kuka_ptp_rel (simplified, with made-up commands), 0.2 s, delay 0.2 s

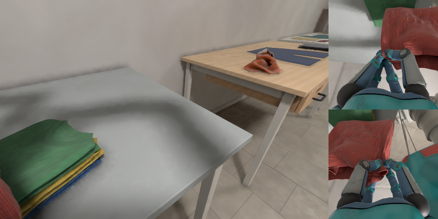R joints 119 9 -86 86 -45 58 84, 242 177 263, -31 27 -91, -95 -12 29, 4, tips 0 -10 123, 7 0 124, 0 8 125, -11 0 124. L joints 118 67 -112 116 -58 91 -28, 338 298 265, -32 28 -91, 2 -95 -30, 1, tips 0 13 122, 6 0 128, 0 -2 126, -6 0 128. Torso joints 460. Base. Head 0 32. Camera 166 0 276, 85 0 -53, 0 -100 0

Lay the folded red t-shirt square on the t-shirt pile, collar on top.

R: PTP_REL {A1 0.04, A2 -0.10, A3 0.00, A4 -0.09, A5 0.00, A6 0.02, A7 0.03}
R: GRIP(0.0)
L: PTP_REL {A1 -0.03, A2 0.08, A3 0.01, A4 -0.01, A5 -0.06, A6 0.00, A7 -0.07}
L: GRIP(0.5)
SET_base({forward 1.4, left -1.4, turn_left 1.37})
